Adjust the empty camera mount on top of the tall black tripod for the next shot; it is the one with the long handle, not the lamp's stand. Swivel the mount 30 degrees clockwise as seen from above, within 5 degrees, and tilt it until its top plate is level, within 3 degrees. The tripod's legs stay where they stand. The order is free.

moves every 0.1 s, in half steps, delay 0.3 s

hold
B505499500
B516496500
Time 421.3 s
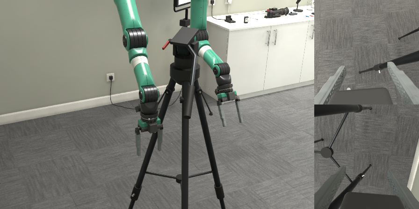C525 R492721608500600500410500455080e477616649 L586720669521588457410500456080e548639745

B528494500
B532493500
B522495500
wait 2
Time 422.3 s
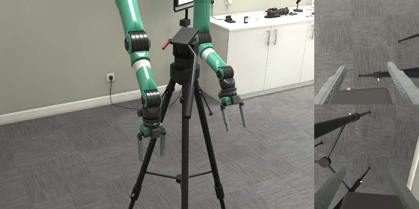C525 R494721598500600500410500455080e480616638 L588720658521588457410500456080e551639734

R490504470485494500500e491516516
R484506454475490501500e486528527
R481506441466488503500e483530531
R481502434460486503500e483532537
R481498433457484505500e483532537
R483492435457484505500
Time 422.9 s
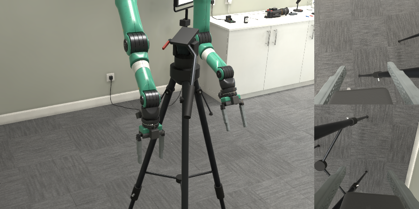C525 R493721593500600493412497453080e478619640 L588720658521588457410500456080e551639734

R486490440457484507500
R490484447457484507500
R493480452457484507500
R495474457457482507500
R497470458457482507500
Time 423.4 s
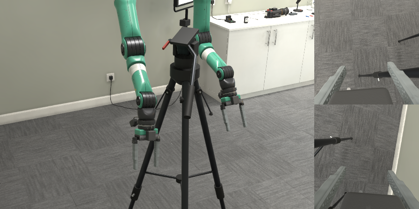C525 R489721579500593463418479447080e475625647 L588720658521588457410500456080e551639734

R501466461457480507500
R502462463459478507500
R506456464461476506500
R508452465461474506500
R510448465463472504500
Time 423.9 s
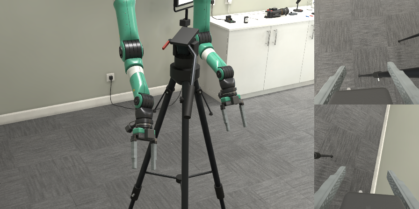C525 R488715569502576435427457447080e472630655 L588720658521588457410500456080e551639734

R512448466465468505500
R514444464470464504500
R518442466474462505500
R522440467480458505500e479496486 Le500500500
R523436469484456504500
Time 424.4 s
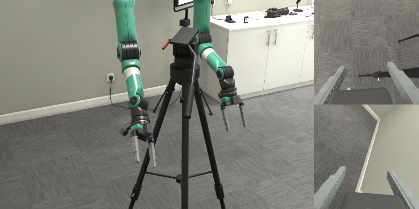C525 R490705562515556418440439448080e469632658 L588720658521588457410500456080e551639734

R524436473488454505500
R522428473492452508500
R521426477493454509500
R518422480495454509500
R517414484497454510500
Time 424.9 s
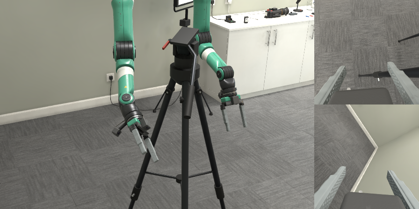C525 R494692554539543419459429443080e465631655 L588720659521588457410500456080e551639734

R518410488499454510500
R522406494499454512500
R527404499501454513500
R532404505501454513500
R535406510501454513500
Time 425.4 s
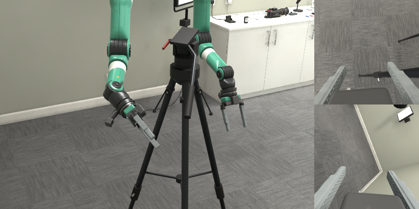C525 R499674550562544435485425435080e461627647 L588720658521588457410500456080e551639734

R541412516501454513500
R546418521503456513500
R551428525503458513500
R549440524501460513500
R545456523501466511500
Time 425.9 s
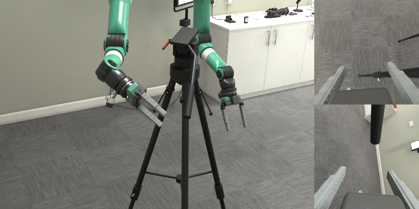C525 R506652551576552462519425436080e460615634 L588720658521588457410500456080e551639734

R534468520500474508500
R521482514501486504500
hold
hold
hold
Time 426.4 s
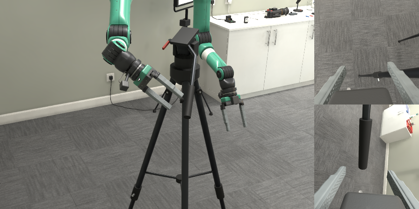C525 R515641556579559481540428442080e464607627 L588720658521588457410500456080e551639734

R519510505
R538520513
R557530520
R562534522500500500488
R559532521
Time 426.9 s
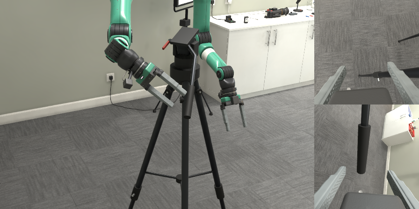C525 R519641558579559483542429443080e465607627 L588720658521588457410500456080e551639734

R553528519502498501475
R538520513
R529514508500500500500
hold
hold
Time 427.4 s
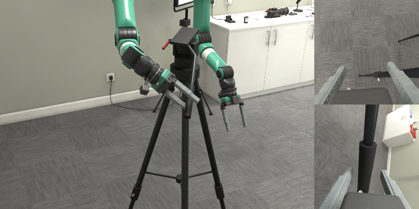C525 R530648562579560484542429443052e471610630 L588720658521588457410500456080e551639734

R500500500
R500500500500500500466
hold
hold
hold
hold
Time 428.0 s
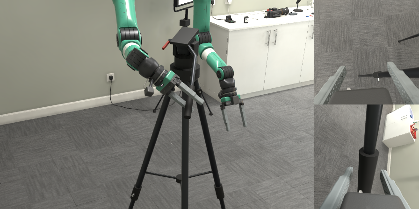C525 R533649562579560484542429443052e472611631 L588720658521588457410500456080e551639734

R501496498
R499496498
R493492496498502499492
R483488493498506501500
R470482489493512502500
R458474486490516506500
R446466485488518507500
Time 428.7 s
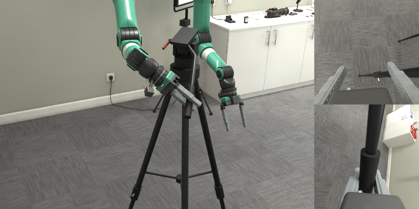C525 R533649563579560484542429443024e472611631 L588720659521588457410500456080e551639734

R435454488488520507500
R430452491488522507500
R431450493487524509500
R433456496487524509500
R434456500489524509500
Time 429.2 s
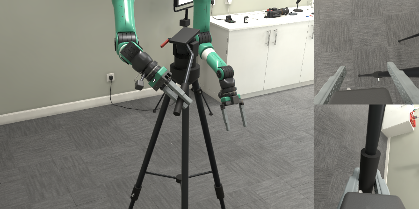C525 R524646561574561471538428442024e469618637 L588720659521588457410500456080e551639734

R432458504489524509500
R434458506489524509500
R435460509491524510500
R437460511491524510500
R442462513493522510500
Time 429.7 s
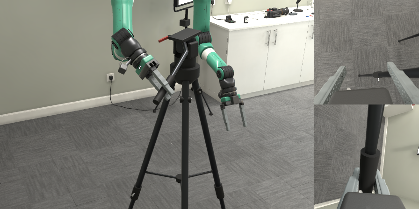C525 R509638561562563453533425442024e465624644 L588720659521588457410500456080e551639734

R451466513493518509500
R463472513496514507500
R473478509496510505500
R484484506
hold
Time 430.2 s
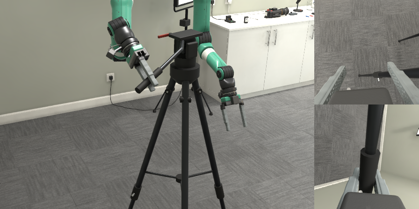C525 R496631564547564439528423442024e463628649 L588720659521588457410500456080e551639734

hold
hold
R501500496500500500524
hold
hold
hold
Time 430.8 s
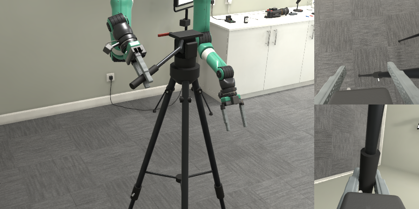C525 R493630565544563437528423442024e463628650 L588720659521588457410500456080e551639734

hold
R499504502
R497500503500500500532
R490492512
R479480523499500498500
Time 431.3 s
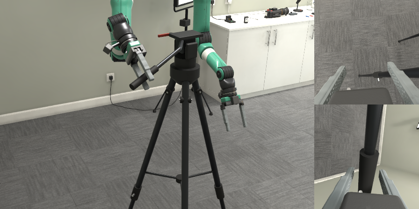C525 R493630564544563437528423443048e463628650 L588720658521588457410500456080e551639734

R466466538497500497500
R457454548493500494500
R454450554493500496500
R454452554493500496500
R460458545495500496500
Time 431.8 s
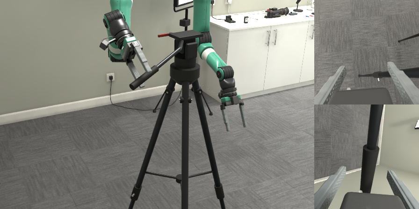C525 R489626569545562435527422444080e462629651 L588720658521588457410500456080e551639734

R468468535495500496500
R482480520
hold
hold
R500500500
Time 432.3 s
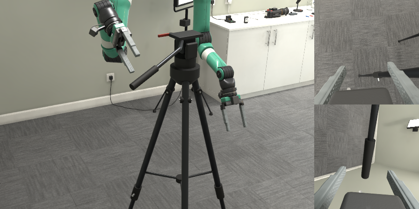C525 R480617579547557432524418448080e456630654 L588720658521588457410500456080e551639734

hold
hold
hold
hold
hold
